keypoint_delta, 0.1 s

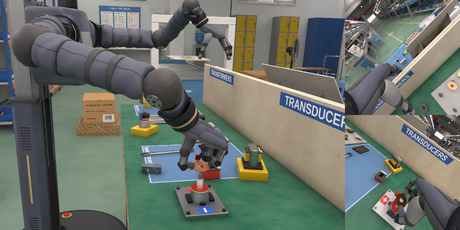R 69 278 631, -4 99 14, 94 -1 35, 19, tips 17 23 107, 17 70 108, 7 45 63, -10 42 56, -22 42 51. L 175 74 1304, 0 100 0, -100 0 2, 96, tips 15 12 123, 21 -106 124, 4 -106 125, -13 -107 122, -28 -104 102. Base. Camera 358, 1 24 97, 100 -2 0

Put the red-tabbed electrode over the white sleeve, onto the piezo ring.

R500504496514500505487500495t500504498i501493497m500500500r500500500l501499501 L500500501 B500500500
